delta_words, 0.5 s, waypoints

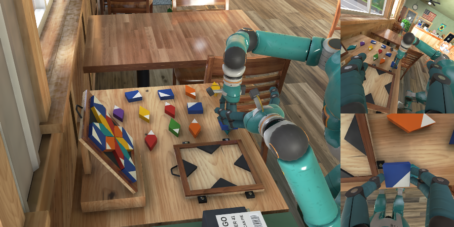R 207 741 1094, 1 100 0, -12 0 99, 53, tips 0 -35 145, 12 34 147, -12 34 147. L 197 503 819, -16 21 96, 91 -35 23, 126, tips 0 75 145, 12 -74 147, -12 -74 147. Base. Camera 801, 0 55 84, 100 -1 0

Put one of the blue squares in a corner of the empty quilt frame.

R right 5 down 11 near 99 ccw 2 close 15t500509498i500492499m500492499 L right 0 tipaway 0
